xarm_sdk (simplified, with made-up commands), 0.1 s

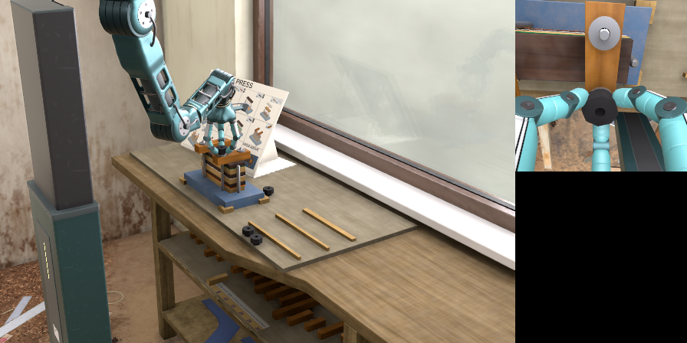R 457 267 197, 0 0 -100, -44 -90 0, 29, tips 0 -23 152, 19 11 152, -20 11 152. Base. Camera -487 -1534 926, 48 80 -37, 86 -51 0
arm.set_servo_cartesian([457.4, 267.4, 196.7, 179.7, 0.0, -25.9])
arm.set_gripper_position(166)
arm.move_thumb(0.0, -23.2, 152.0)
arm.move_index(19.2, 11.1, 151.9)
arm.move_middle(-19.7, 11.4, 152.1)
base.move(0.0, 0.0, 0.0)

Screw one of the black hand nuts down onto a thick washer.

arm.set_servo_cartesian([458.0, 268.4, 198.6, 180.2, 0.1, -42.9])
arm.set_gripper_position(80)
arm.move_thumb(0.0, -3.4, 143.0)
arm.move_index(-3.0, -1.5, 138.5)
arm.move_middle(2.9, -2.4, 138.3)
base.move(0.1, 0.0, 0.0)
